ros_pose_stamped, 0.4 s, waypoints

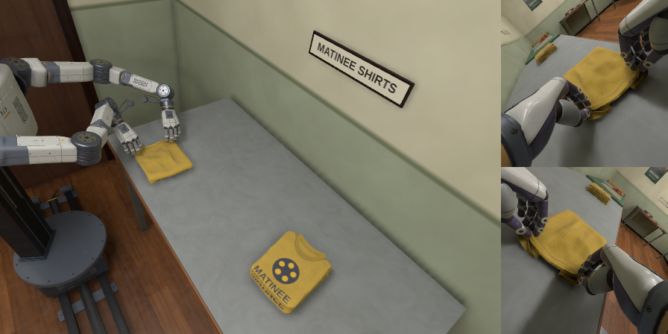R 484 122 33, 16 -2 -99, 61 -79 11, 0, tips 16 40 122, 21 55 125, 4 57 124, -12 52 121, -28 54 109. L 619 188 35, -7 -18 -98, -24 96 -16, 0, tips 16 -42 122, 21 -57 125, 4 -56 124, -12 -53 122, -28 -55 110. Base. Camera 785 -989 1026, 15 69 -71, 99 -14 8
right_pose: {position: {x: 0.4838, y: 0.1222, z: 0.0331}, orientation: {x: 0.942, y: 0.324, z: 0.075, w: 0.035}}
right_gripper: {position: 0.0004}
right_thumb: {thumb_x: 0.0157, thumb_y: 0.0405, thumb_z: 0.1222}
right_index: {index_x: 0.0212, index_y: 0.0546, index_z: 0.1247}
right_middle: {middle_x: 0.0039, middle_y: 0.0572, middle_z: 0.1244}
right_ring: {ring_x: -0.0124, ring_y: 0.0518, ring_z: 0.1213}
right_little: {little_x: -0.0280, little_y: 0.0540, little_z: 0.1087}
left_pose: {position: {x: 0.6191, y: 0.1882, z: 0.0349}, orientation: {x: 0.118, y: -0.989, z: 0.084, w: 0.043}}
left_gripper: {position: 0.0000}
left_thumb: {thumb_x: 0.0159, thumb_y: -0.0425, thumb_z: 0.1222}
left_index: {index_x: 0.0213, index_y: -0.0570, index_z: 0.1250}
left_middle: {middle_x: 0.0040, middle_y: -0.0564, middle_z: 0.1242}
left_ring: {ring_x: -0.0123, ring_y: -0.0530, ring_z: 0.1218}
left_little: {little_x: -0.0280, little_y: -0.0552, little_z: 0.1095}
base: {forward: 0.0000, left: 0.0000, turn_left: 0.000}

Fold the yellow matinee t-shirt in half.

right_pose: {position: {x: 0.4856, y: 0.1184, z: 0.0514}, orientation: {x: 0.942, y: 0.324, z: 0.074, w: 0.035}}
right_gripper: {position: 0.0000}
right_thumb: {thumb_x: 0.0167, thumb_y: 0.0478, thumb_z: 0.1196}
right_index: {index_x: 0.0207, index_y: 0.0486, index_z: 0.1225}
right_middle: {middle_x: 0.0040, middle_y: 0.0553, middle_z: 0.1236}
right_ring: {ring_x: -0.0124, ring_y: 0.0517, ring_z: 0.1213}
right_little: {little_x: -0.0279, little_y: 0.0540, little_z: 0.1087}
left_pose: {position: {x: 0.6210, y: 0.1846, z: 0.0529}, orientation: {x: 0.118, y: -0.988, z: 0.084, w: 0.043}}
left_thumb: {thumb_x: 0.0160, thumb_y: -0.0506, thumb_z: 0.1193}
left_index: {index_x: 0.0208, index_y: -0.0502, index_z: 0.1227}
left_middle: {middle_x: 0.0040, middle_y: -0.0553, middle_z: 0.1238}
left_ring: {ring_x: -0.0123, ring_y: -0.0537, ring_z: 0.1218}
left_little: {little_x: -0.0280, little_y: -0.0542, little_z: 0.1095}
